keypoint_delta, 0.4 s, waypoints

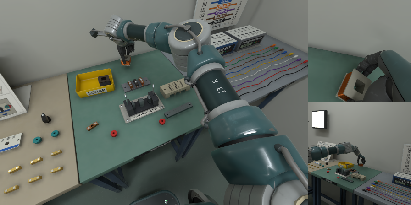R -156 417 637, -1 100 0, 4 0 100, 46, tips 15 15 124, 24 76 125, 6 76 125, -10 42 56, -22 42 51. Base. Camera 483, 0 79 62, 100 0 0

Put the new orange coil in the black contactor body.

R514500470478500522526500478t501521496i499489498m500489497r501499501l501499501 B499501500
